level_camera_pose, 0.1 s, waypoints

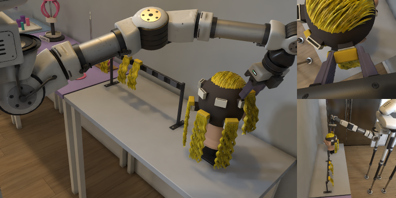R 334 413 779, -20 91 37, 89 1 46, 39. Base. Camera 739, 3 50 86, 100 -6 0
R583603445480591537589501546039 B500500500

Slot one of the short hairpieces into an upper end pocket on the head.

R583606445481591536589501546000
